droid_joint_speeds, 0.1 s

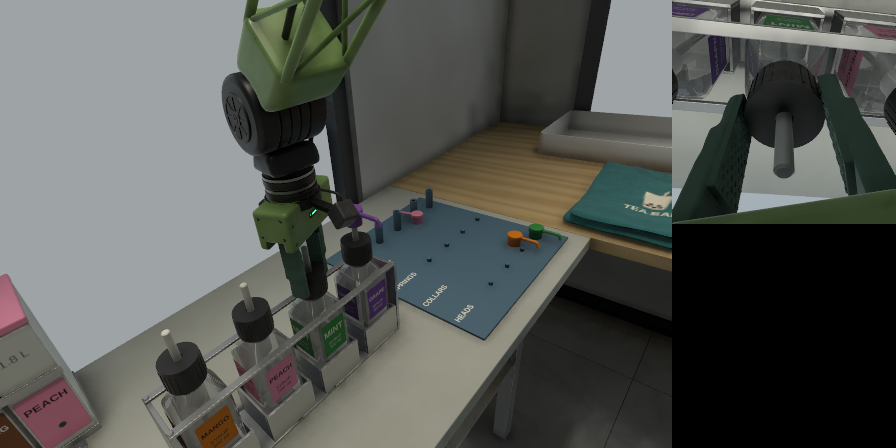R joints -17 35 98 0 48 152, 829 228 166, 0 -1 -100, -70 71 0, 45. Torso joints 543. Base. Camera 392 311 500, 84 -25 -49, -35 -93 -13

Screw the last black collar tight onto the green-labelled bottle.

[0.00, 0.00, -0.01, 0.01, 0.01, 0.77, 0.63, 0.000, 0.000, 0.000, 0.00]
